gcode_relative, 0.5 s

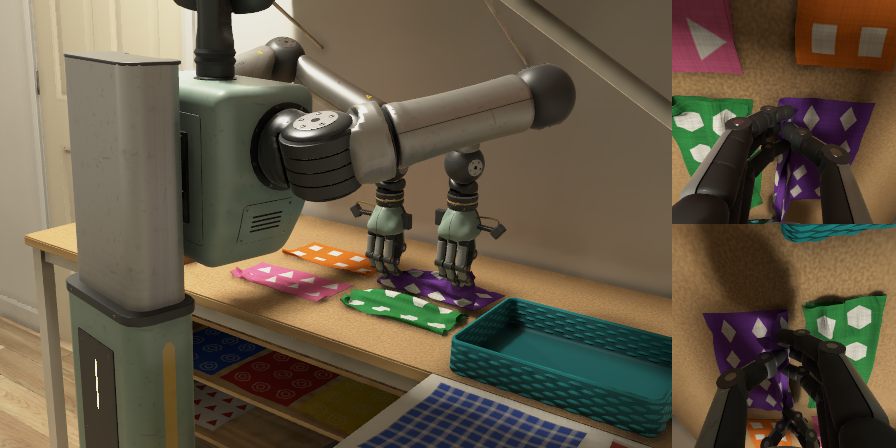R 528 -154 849, 6 1 -100, -99 -13 -6, 0, tips 0 -6 143, 23 1 144, 0 11 147, -23 2 144. L 509 19 823, 6 1 -100, 99 12 6, 0, tips 0 7 144, 23 1 144, 0 -11 148, -23 2 144. Base. Camera -648 -1022 1373, 66 69 -28, 73 -69 3

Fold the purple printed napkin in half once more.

T1 G91 G1 X25.7 Y3.3 Z2.4 A0.3 B-3.3 C1.5 S0.0
T2 G91 G1 X18.0 Y2.5 Z2.5 A0.5 B-3.1 C2.0 S0.0
